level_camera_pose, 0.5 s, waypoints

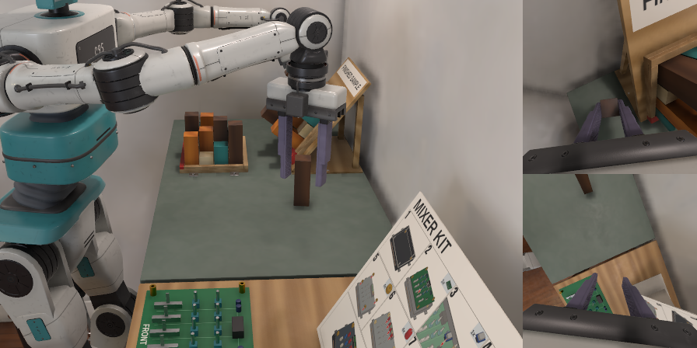R 77 446 972, 0 100 0, 87 0 -49, 58. L 148 561 1807, 35 93 -8, -24 0 -97, 37. Camera 675, 0 42 91, 100 -1 0
R519611493500600500587500451058 L537640702535593492476500403037

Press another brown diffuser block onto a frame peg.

L531626698537593497493500400000
